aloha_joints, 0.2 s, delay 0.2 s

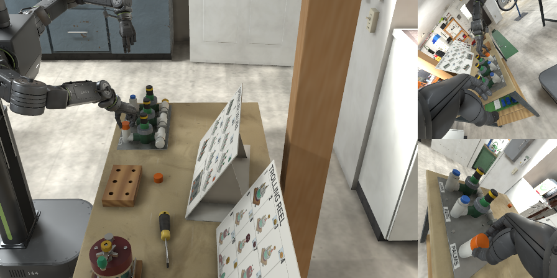R joints 103 54 -121 120 59 -38 46, 486 -149 81, 0 0 -100, 81 58 0, 22, tips 20 16 105, 15 54 106, 5 49 104, -9 36 47, -18 35 43. L joints 115 77 -110 109 123 -66 -50, 442 280 203, 1 0 -100, -26 97 0, 31, tips 13 -17 105, 20 -61 105, 6 -61 105, -9 -34 55, -18 -32 50. Torso joints 736. Base. Camera 745 -1587 995, 3 82 -56, 100 -3 1
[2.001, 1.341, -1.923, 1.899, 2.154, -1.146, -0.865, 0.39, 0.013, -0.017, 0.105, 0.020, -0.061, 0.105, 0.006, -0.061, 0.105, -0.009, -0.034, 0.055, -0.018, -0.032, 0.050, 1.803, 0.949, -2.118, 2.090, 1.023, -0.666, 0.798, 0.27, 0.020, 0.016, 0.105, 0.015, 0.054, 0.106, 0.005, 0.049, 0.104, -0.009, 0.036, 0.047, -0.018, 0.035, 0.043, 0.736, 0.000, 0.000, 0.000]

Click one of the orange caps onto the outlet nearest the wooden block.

[2.002, 1.338, -1.922, 1.894, 2.157, -1.149, -0.866, 0.39, 0.013, -0.017, 0.105, 0.020, -0.061, 0.105, 0.005, -0.061, 0.105, -0.009, -0.034, 0.055, -0.018, -0.032, 0.050, 1.801, 0.937, -2.135, 2.086, 1.008, -0.654, 0.818, 0.05, 0.017, 0.054, 0.090, 0.017, 0.033, 0.098, 0.005, 0.034, 0.096, -0.009, 0.035, 0.047, -0.018, 0.034, 0.044, 0.735, 0.000, 0.000, 0.000]
